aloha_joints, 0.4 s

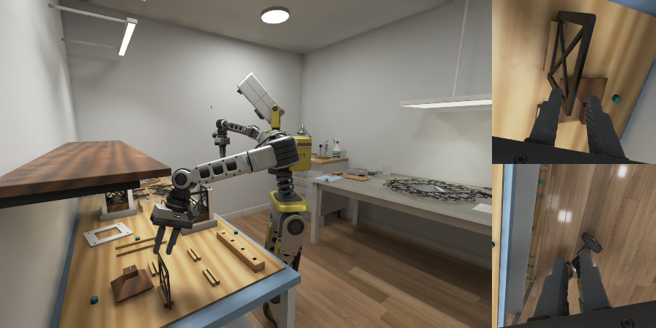R joints 134 81 -116 121 -75 102 -106, 329 -349 291, 0 0 -100, -56 -83 0, 14. L joints 110 79 -125 87 -100 58 -48, 467 539 142, 32 18 -93, 81 46 37, 26. Torso joints 483. Base. Camera 262 1139 486, -6 -98 -17, -100 6 -1
[1.922, 1.383, -2.186, 1.522, -1.750, 1.009, -0.839, 0.23, 2.341, 1.421, -2.019, 2.110, -1.313, 1.782, -1.854, 0.13, 0.483, 0.000, 0.000, 0.000]

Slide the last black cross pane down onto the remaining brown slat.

[1.755, 1.190, -2.174, 1.198, -1.421, 1.053, -1.074, 0.23, 2.341, 1.421, -2.019, 2.111, -1.312, 1.782, -1.854, 0.13, 0.483, 0.000, 0.000, 0.000]
